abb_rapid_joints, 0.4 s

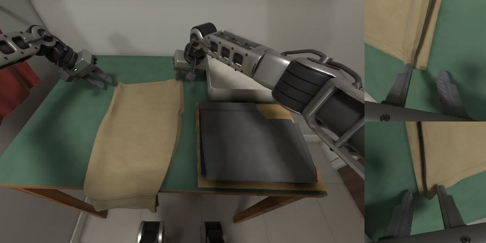R joints 74 3 -76 41 -108 60 29, 646 0 816, 33 28 -90, -18 96 24, 33. L joints 80 43 -95 52 -59 61 3, 604 292 825, 23 -47 -85, -4 87 -49, 35. Torso joints 356. Base. Head 0 53. Camera 115 0 1221, 61 0 -79, 0 -100 0
T_ROB_R: MoveAbsJ [73.8,2.8,-76.2,41.3,-108.5,60.5,28.8], vmax, fine, tool0;
T_ROB_R: g_MoveTo 32.6;
T_ROB_L: MoveAbsJ [80.3,43.5,-94.6,52.1,-59.2,61.1,3.4], vmax, fine, tool0;
T_ROB_L: g_MoveTo 34.9;
Set_torso [355.7];
Set_base [0.0,0.0,0.0];
Set_head [0.0,52.6];

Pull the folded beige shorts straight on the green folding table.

T_ROB_R: MoveAbsJ [77.4,6.0,-79.9,53.2,-111.9,67.3,32.6], vmax, fine, tool0;
T_ROB_R: g_MoveTo 39.6;
T_ROB_L: MoveAbsJ [87.7,47.3,-101.5,66.8,-68.5,57.5,6.7], vmax, fine, tool0;
T_ROB_L: g_MoveTo 39.9;
Set_torso [356.8];
Set_base [-0.2,0.0,0.0];
Set_head [0.1,52.5];
